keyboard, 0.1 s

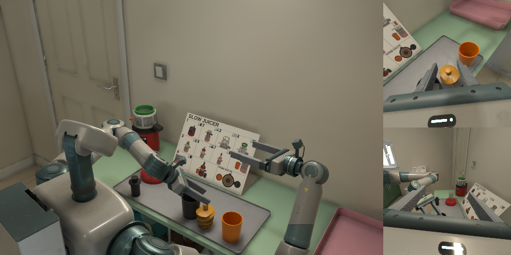R 196 652 1089, -75 7 66, 67 14 73, 128. L 57 901 1138, 73 66 16, 21 0 -98, 58. Camera 1057, 0 46 89, 100 -1 0

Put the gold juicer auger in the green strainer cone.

L> d2 f8
